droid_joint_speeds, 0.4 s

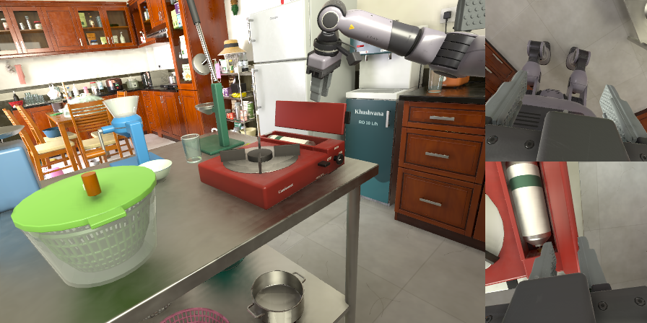R joints 87 85 -62 78 -117 104 -156, 377 -675 214, 11 -36 -93, -63 -74 22, 30. L joints 139 4 -97 77 -42 98 -106, 341 -17 350, 0 0 -100, 0 -100 0, 94. Torso joints 303. Camera 483 171 338, 16 -92 -35, -99 -12 -11

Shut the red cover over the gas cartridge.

[-0.05, 0.20, 0.00, 0.23, 0.13, -0.01, 0.08, 0.68, 0.00, 0.00, 0.00, 0.00, 0.00, 0.00, 0.00, 0.00, 0.000]
